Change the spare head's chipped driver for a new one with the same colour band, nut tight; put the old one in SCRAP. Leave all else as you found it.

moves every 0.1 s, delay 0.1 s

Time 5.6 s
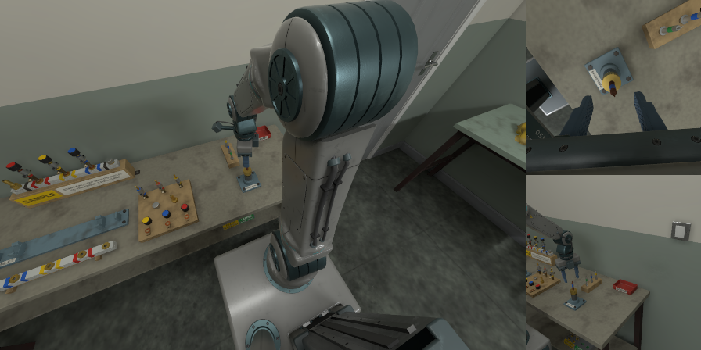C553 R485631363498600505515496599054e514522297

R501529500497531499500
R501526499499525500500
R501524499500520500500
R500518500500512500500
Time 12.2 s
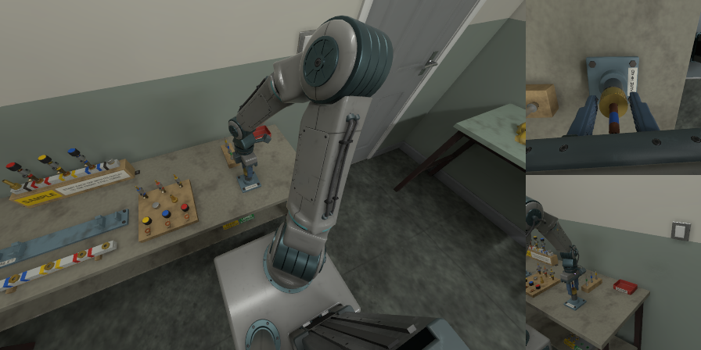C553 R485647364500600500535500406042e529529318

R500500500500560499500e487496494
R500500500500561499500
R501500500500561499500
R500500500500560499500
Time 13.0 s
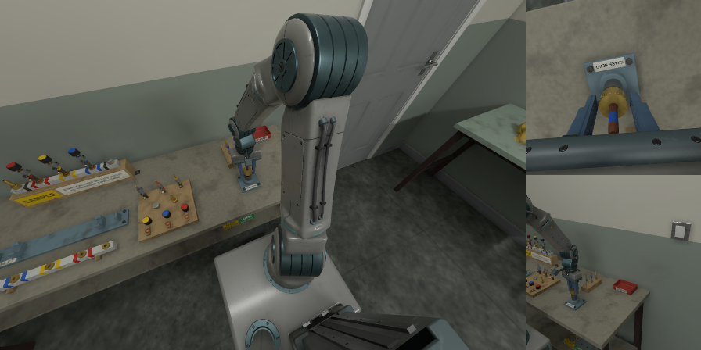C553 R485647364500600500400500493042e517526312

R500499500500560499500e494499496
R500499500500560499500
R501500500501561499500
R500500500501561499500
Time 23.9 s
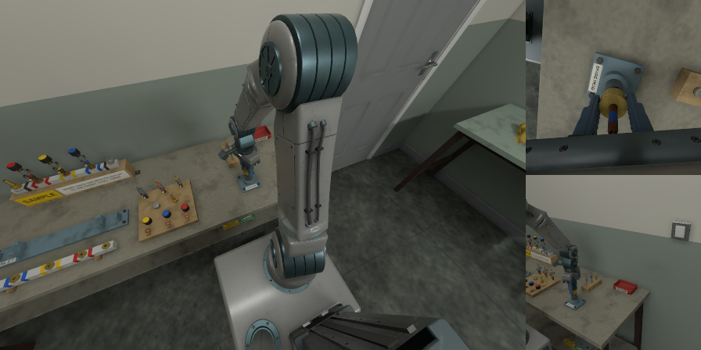C553 R485647364500600500418500557033e514525310

R501500501500438501500
R500500501500438501500
R500500501500439501500
R500500501500439502500e513502506
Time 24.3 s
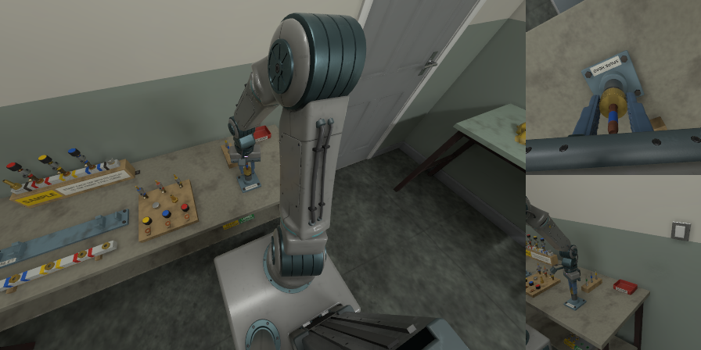C553 R485647364501600500404501472033e517526311

R500500501500439502500
R500500501499439502500
R500500501499439501500
R500500501499439501500
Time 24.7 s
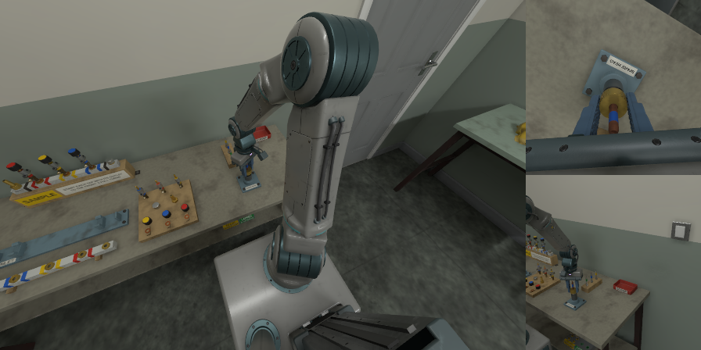C553 R485646364500600500460501408033e522527314

R499500501499439501500e517505509
R499500500499439501500
R499501500499438501500
R499501500499438501500
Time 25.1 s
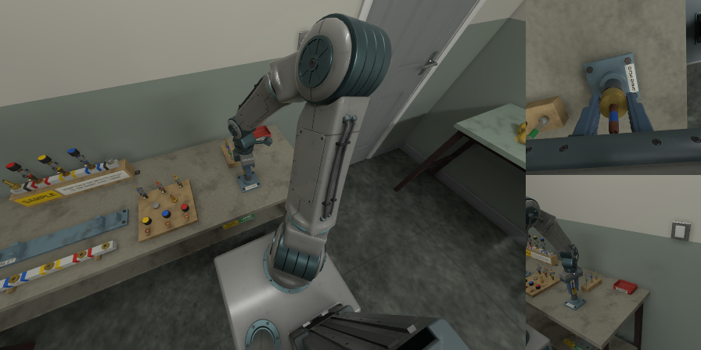C553 R485646364500600501535501406033e527528316

R499501500499439501500
R499501500499439501500
R499501499499439501500e527513516
R499501499499439501500
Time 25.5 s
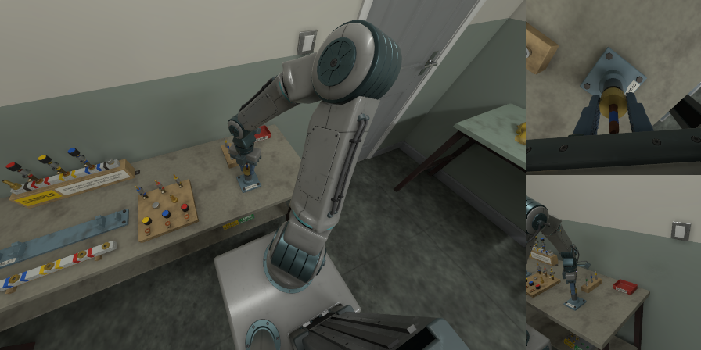C553 R485646364500600501598500478033e538532322

R499501499499439502500
R499501499499438502500
R499501499499438502500
R499501499499446501500
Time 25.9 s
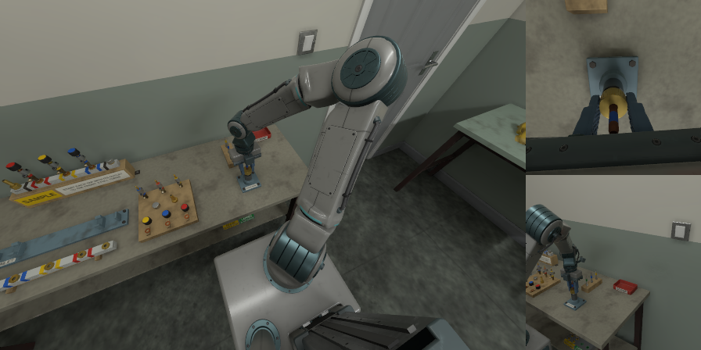C553 R485646364500600501579499562033e549539329

R499501499499468501500
hold
hold
R499501499499500501510
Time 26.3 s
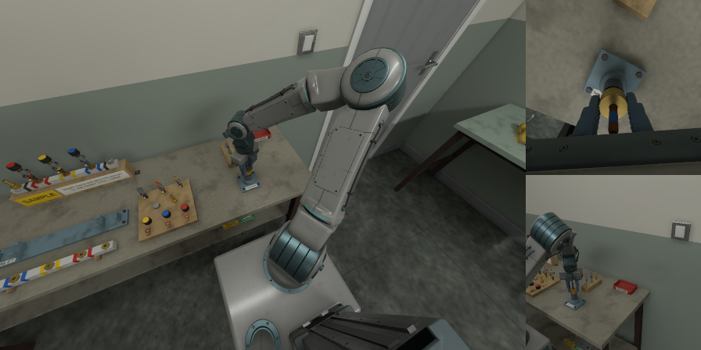C553 R485646364500600501558499581033e552543331

R499501499499500501509
hold
R500500500
R500500500500501500500
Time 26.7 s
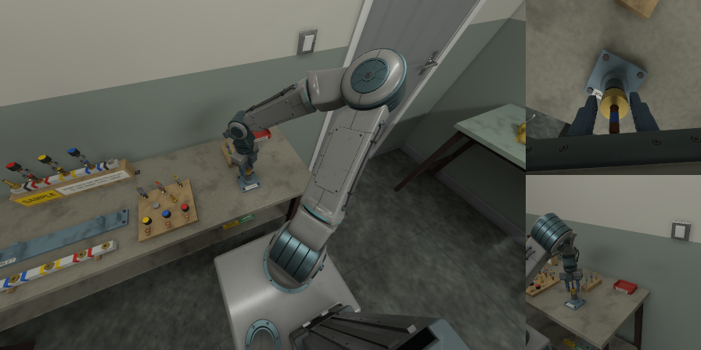C553 R485646364500600500558500581042e553543331

R500500500500518499500
R500500500500542499500
R500500500500558499500
R501499500500562499500
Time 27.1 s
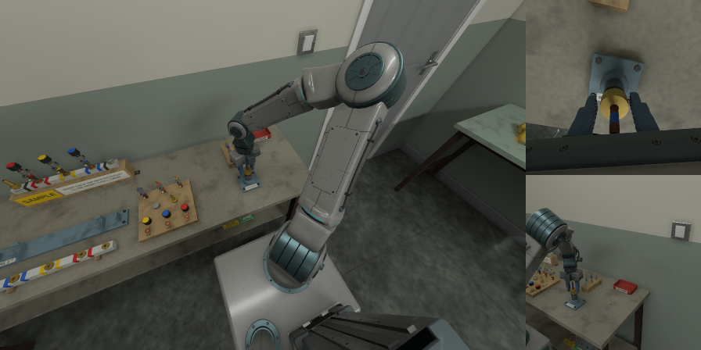C553 R485646364500600500590500543042e546538327

R501499500500562499500
R500499500501562499500
R500500500501562499500
R500500500500562499500
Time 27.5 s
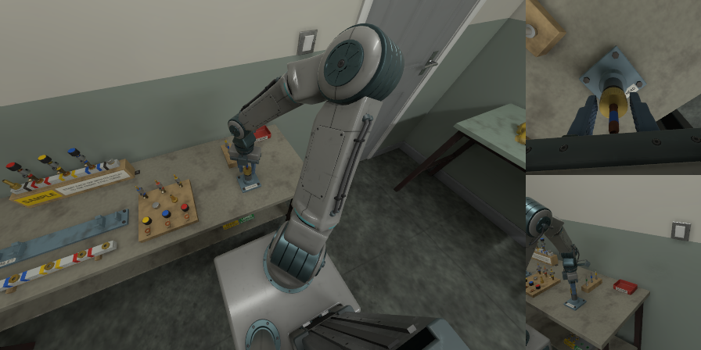C553 R485646364500600500590500457042e535531320

R500500500500562499500
R500500501500562499500
R500500500500562499500
R500499500500562499500
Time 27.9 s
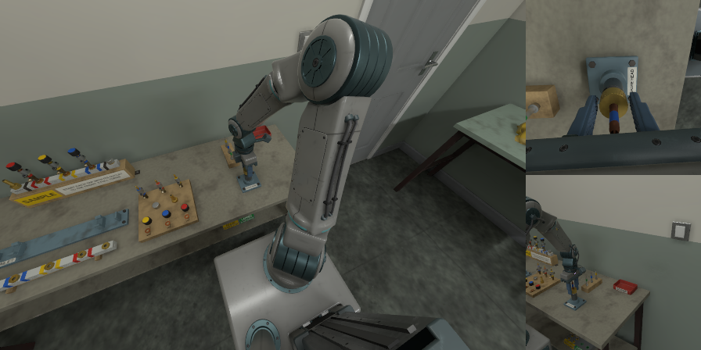C553 R485646364500600500522500403042e527528316

R500499500500562499500e488496493
R500500500500562499500
R501501500500562499500
R500500500500562499500
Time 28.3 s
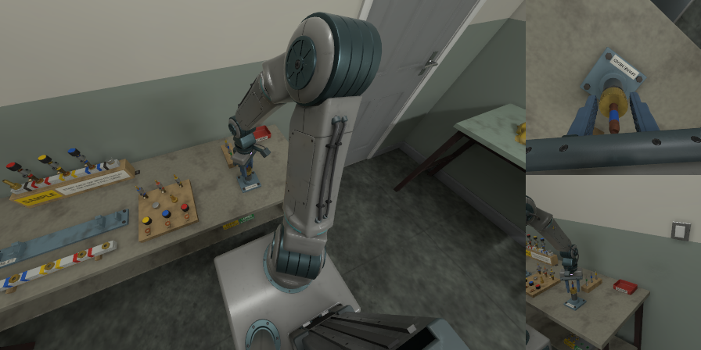C553 R485646364500600500438500422042e521526313

R500499500500562499500
R501500500500562499500
R501500500500562499500
R500500500500562499500
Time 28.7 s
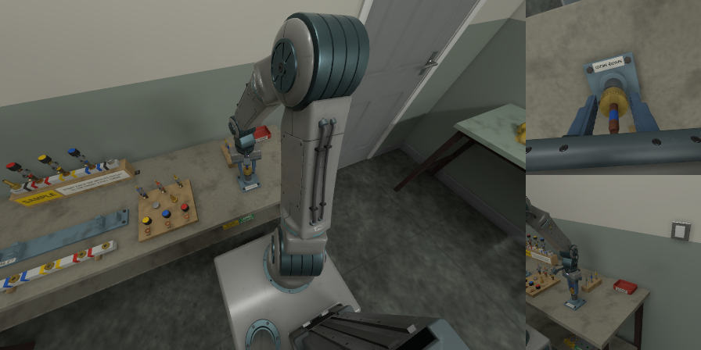C553 R485646364500600500401500489042e518526311

R500500500500562499500
R500500500500562499500e494500498
R500500500500563499500
R500500501500563499500
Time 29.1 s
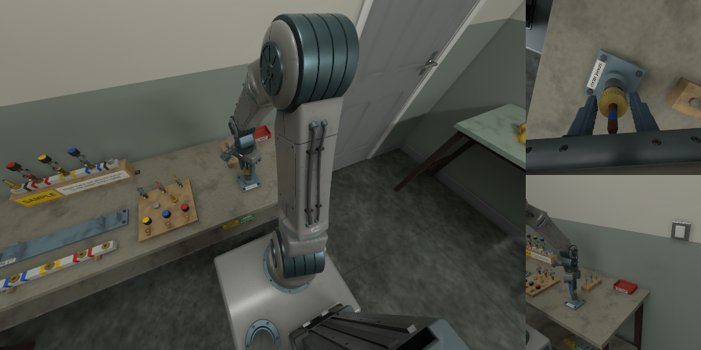C553 R485646364500600500438500578042e513525309

R500500500501562499500
R500500500501562499500
R500499500500562499500
R500499501500561499500
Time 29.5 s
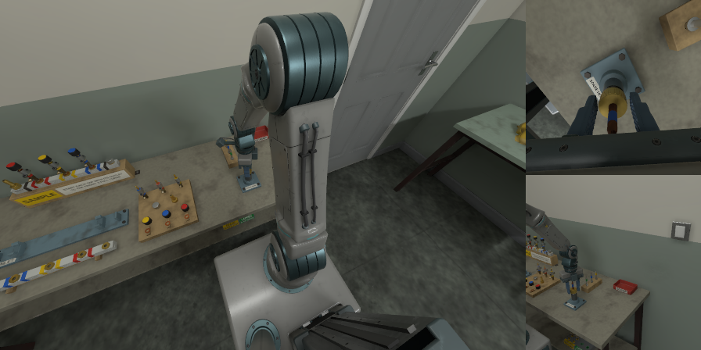C553 R485646364500600500523500597042e510525308

R500500500500544499500
R500500499500520500500
R500500500500505500500
hold
